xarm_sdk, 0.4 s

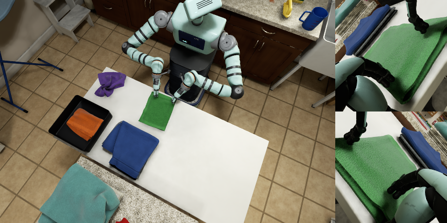R 493 -71 828, 6 7 -100, 96 26 8, 54, tips 12 6 104, 18 72 105, 4 73 105. L 482 66 829, 6 -7 -100, -96 25 -8, 54, tips 12 -6 104, 17 -73 105, 4 -73 105. Base. Camera 1026 261 2014, -34 -16 -93, -45 89 1
right.set_servo_cartesian([493.4, -71.3, 828.0, 175.4, -2.9, 105.1])
right.set_gripper_position(565)
right.move_thumb(12.4, 6.2, 104.1)
right.move_index(17.6, 72.4, 105.3)
right.move_middle(3.8, 72.5, 104.8)
left.set_servo_cartesian([482.0, 66.0, 828.7, -175.6, -3.1, -104.9])
left.set_gripper_position(569)
left.move_thumb(12.4, -6.2, 104.4)
left.move_index(17.5, -72.8, 105.1)
left.move_middle(3.6, -72.8, 105.5)
base.move(0.0, 0.0, 0.0)

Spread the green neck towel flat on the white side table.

right.set_servo_cartesian([493.8, -72.0, 815.6, 177.0, -2.9, 105.0])
right.set_gripper_position(567)
right.move_thumb(12.5, 6.3, 104.1)
right.move_index(17.6, 71.7, 105.3)
right.move_middle(3.9, 72.2, 104.8)
left.set_servo_cartesian([482.6, 66.3, 815.8, -176.9, -2.7, -104.9])
left.set_gripper_position(572)
left.move_thumb(12.5, -6.3, 104.4)
left.move_index(17.4, -73.0, 105.1)
left.move_middle(3.6, -72.5, 105.5)
base.move(0.1, 0.0, 0.0)
